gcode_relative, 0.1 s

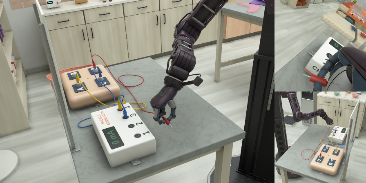R 481 -230 74, 12 16 -98, 91 -41 4, 2, tips 15 27 90, 15 46 92, 5 38 53, -8 35 47, -18 35 43. Base. Camera 1048 155 582, -66 -57 -49, -61 78 -9

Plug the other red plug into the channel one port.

G91 G1 X3.3 Y-2.3 Z5.0 A-3.1 B1.5 C2.2 S0.0
